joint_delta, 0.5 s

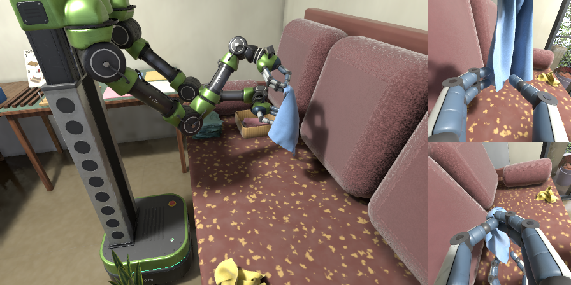R joints -22 35 105 -52 -82 149, 667 -209 1111, 24 -83 -50, -97 -19 -15, 0, tips 0 -10 143, 12 -1 145, -12 2 147. L joints -14 39 52 87 -97 3, 679 -164 945, 32 -94 -7, -95 -32 0, 29, tips 0 24 145, 12 -23 147, -12 -22 147. Torso joints 519. Base. Camera 322 -1043 1454, 9 83 -55, 99 -14 -5

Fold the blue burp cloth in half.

Rt500522487i500485492m500479488 L500500500500500500480t500490500i500511500m500511500 B500500500
